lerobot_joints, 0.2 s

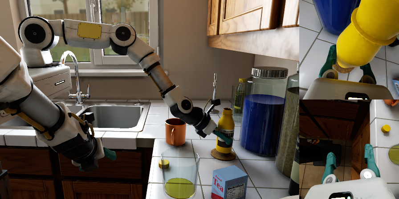R joints 49 78 40 132 -147 4 -174, 298 -22 98, 4 68 -73, 93 24 27, 72. L joints 17 88 25 63 14 -25 -39, 692 204 77, 82 7 -57, 9 -100 0, 55. Torso joints 931. Camera 493 -530 415, -9 96 -27, 100 9 -2
{"right_j1.pos": 48.9, "right_j2.pos": 78.3, "right_j3.pos": 40.2, "right_j4.pos": 131.9, "right_j5.pos": -147.0, "right_j6.pos": 3.7, "right_j7.pos": -173.8, "right_grip.pos": 100, "left_j1.pos": 16.7, "left_j2.pos": 87.6, "left_j3.pos": 24.7, "left_j4.pos": 62.9, "left_j5.pos": 13.8, "left_j6.pos": -25.1, "left_j7.pos": -38.6, "left_grip.pos": 77, "t1.pos": 930.8}

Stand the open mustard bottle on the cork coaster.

{"right_j1.pos": 48.9, "right_j2.pos": 78.3, "right_j3.pos": 40.2, "right_j4.pos": 131.8, "right_j5.pos": -147.0, "right_j6.pos": 3.7, "right_j7.pos": -173.8, "right_grip.pos": 100, "left_j1.pos": 16.2, "left_j2.pos": 90.9, "left_j3.pos": 24.9, "left_j4.pos": 59.4, "left_j5.pos": 12.2, "left_j6.pos": -24.8, "left_j7.pos": -38.0, "left_grip.pos": 64, "t1.pos": 930.9}
